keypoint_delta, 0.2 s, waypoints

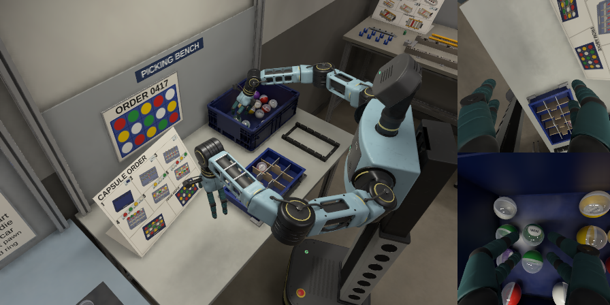R 55 1070 1303, -27 96 5, 64 14 75, 42, tips 19 -29 131, 19 29 131, -19 29 131, -19 -29 131. L -56 910 662, 0 100 0, -40 0 92, 112, tips 18 66 131, 19 -66 131, -19 -66 131, -19 66 131. Base. Camera 1160, 0 72 69, 100 0 0

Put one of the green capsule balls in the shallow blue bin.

R497506499503501503498500496t499501500i500500500m500500500r500500500 L500500500502500500498500498t500500500i500500500m500500500r500500500 B500500501
